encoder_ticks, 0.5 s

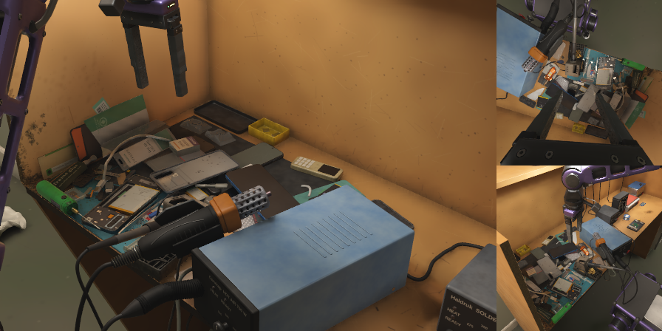R joints -20 29 15 77 -13 74 25, 509 261 1055, 5 -6 -100, -20 98 -7, 64. Torso joints 79. Camera -68 -455 1493, 62 57 -54, 68 -73 1
1822,2381,2223,2928,1904,2892,2331,64,79

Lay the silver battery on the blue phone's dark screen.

1738,2504,2212,2930,1865,2776,2413,64,79
